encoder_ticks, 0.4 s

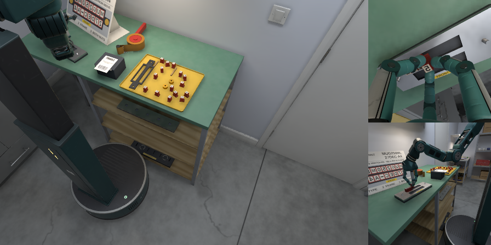R joints -56 33 79 -20 -79 -149, 404 419 960, -2 0 -100, -92 -39 2, 14, tips 0 -17 152, 10 6 151, -16 9 153. Torso joints 756. Base. Camera -354 -683 1836, 52 21 -82, 44 -90 5
1410,2426,2950,1818,1150,356,14,0,-17,152,10,6,151,-16,9,153,756,0,0,2048

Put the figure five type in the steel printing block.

1410,2417,2925,1814,1184,369,0,0,-12,151,10,5,150,-11,5,150,756,0,0,2048
